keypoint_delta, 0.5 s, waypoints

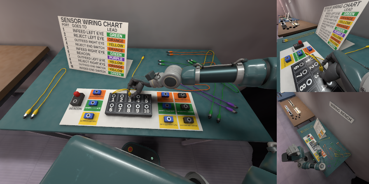R -43 403 260, -54 77 -34, -54 -1 84, 7, tips 12 31 124, 16 60 125, 6 45 62, -10 43 55, -22 42 51. Base. Head 19 56. Camera 467, 0 83 55, 100 0 0

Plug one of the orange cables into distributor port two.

R509482513511504495504504502t501496500i499504500m500498510r500497510l501498506
